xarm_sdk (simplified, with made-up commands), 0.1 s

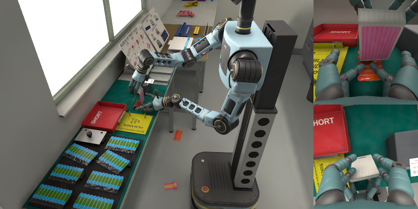R 579 -68 918, 35 -11 -93, -30 -96 1, 33, tips 18 -27 131, 19 23 131, -19 36 130, -19 -32 130. L 538 -29 829, 93 -20 -30, -21 -98 1, 112, tips 19 82 123, 19 -66 131, -19 -9 128, -19 17 131. Base. Camera 335 1083 1675, 9 -79 -60, -100 -8 -3
right.set_servo_cartesian([579.2, -68.1, 917.8, 179.7, -21.6, -17.1])
right.set_gripper_position(253)
right.move_thumb(18.3, -26.7, 131.0)
right.move_index(18.6, 22.7, 130.8)
right.move_middle(-18.6, 36.3, 129.8)
right.move_ring(-18.6, -32.2, 130.2)
left.set_servo_cartesian([537.5, -29.4, 829.4, 177.8, -72.6, -10.1])
left.set_gripper_position(850)
left.move_thumb(18.6, 82.4, 122.6)
left.move_index(18.6, -66.3, 131.4)
left.move_middle(-18.6, -9.5, 127.8)
left.move_ring(-18.6, 16.9, 131.3)
base.move(0.0, 0.0, 0.0)

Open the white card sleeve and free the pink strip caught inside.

right.set_servo_cartesian([596.7, -73.0, 911.8, 179.8, -16.9, -17.2])
right.set_gripper_position(255)
right.move_thumb(18.2, -26.6, 131.0)
right.move_index(18.6, 22.7, 130.1)
right.move_middle(-17.6, 29.0, 128.9)
right.move_ring(-18.6, -30.9, 130.2)
left.set_servo_cartesian([536.8, -28.4, 822.4, 179.5, -72.0, -11.7])
left.move_thumb(18.6, 82.2, 122.4)
left.move_index(18.6, -65.3, 131.6)
left.move_middle(-18.6, -11.4, 128.7)
left.move_ring(-18.6, 18.7, 131.9)
base.move(-0.1, 0.0, 0.0)
